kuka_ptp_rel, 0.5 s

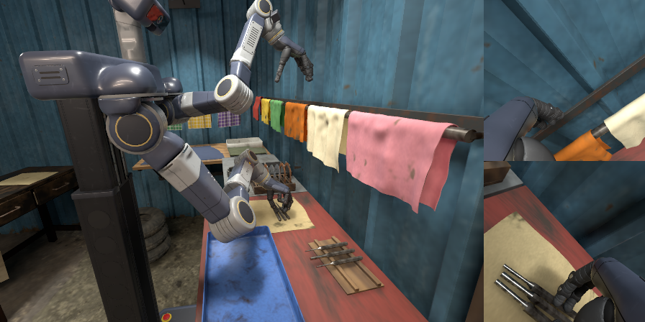R joints -6 38 -67 83 -4 -90 64, 458 69 846, 5 -14 -99, 100 6 4, 14, tips 14 32 124, 24 60 125, 6 62 125, -10 43 56, -22 42 51. L joints -41 102 34 76 -65 -115 -24, 521 116 1324, 0 0 -100, -100 0 0, 96, tips 15 12 123, 21 -106 124, 4 -106 125, -13 -107 122, -28 -104 102. Torso joints 611. Base. Camera 244 -713 1290, 9 95 -29, 99 -11 -5

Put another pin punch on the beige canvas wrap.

R: PTP_REL {A1 8.72, A2 -1.80, A3 -3.73, A4 10.80, A5 -2.93, A6 0.45, A7 -8.07}
R: GRIP(17.2)
R: SET_thumb({thumb_x 1.6, thumb_y -1.4, thumb_z 1.5})
R: SET_index({index_x -0.1, index_y 3.8, index_z 0.0})
R: SET_middle({middle_x 0.0, middle_y 1.6, middle_z 0.1})
R: SET_ring({ring_x 0.0, ring_y -1.7, ring_z 7.6})
R: SET_little({little_x 0.6, little_y -2.2, little_z 6.2})
L: PTP_REL {A1 -0.03, A2 0.00, A3 -0.03, A4 0.05, A5 -0.02, A6 -0.03, A7 -0.02}
